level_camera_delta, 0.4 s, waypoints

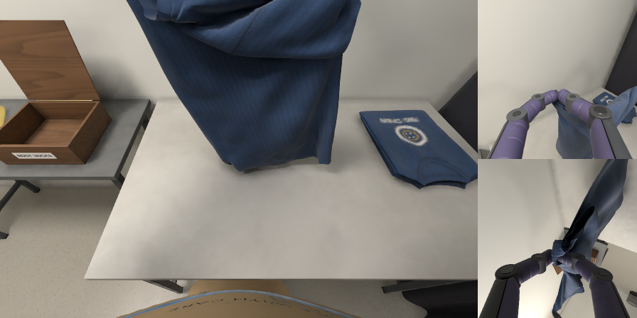R 174 59 376, -50 64 59, -22 57 -79, 0, tips 0 -10 144, 0 7 144. L -229 -27 416, 62 18 76, 79 -14 -60, 0, tips 0 8 148, 0 -7 147. Base. Head 0 52. Camera 567, 0 79 62, 100 0 0

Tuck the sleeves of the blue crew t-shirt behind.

R521429508520503502500t500525485i500465474 L502454498508500499500t500465476i500545464
